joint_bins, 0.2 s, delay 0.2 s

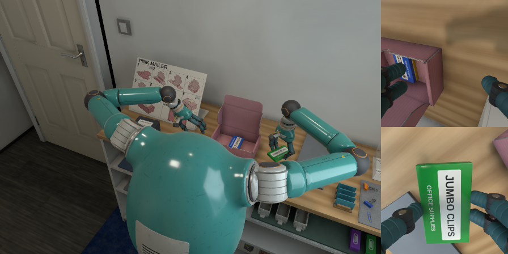R joints 68 62 -56 108 83 -94 3, 432 -224 931, 0 -1 -100, 56 83 -1, 49, tips 0 -32 145, 12 34 146, -12 34 147. L joints 51 75 -44 129 81 -64 -27, 392 173 948, 24 -41 -88, 7 91 -41, 85, tips 0 51 146, 12 -51 146, -12 -51 147. Torso joints 486. Base. Camera -584 -287 1890, 68 33 -65, 43 -90 -1

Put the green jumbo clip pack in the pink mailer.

141 106 119 119 126 128 117 70 128 128 128 128 128 128 128 128 128 128 129 129 129 128 128 128 173 128 128 128 128 128 128 128 128 128 127 128 128 128
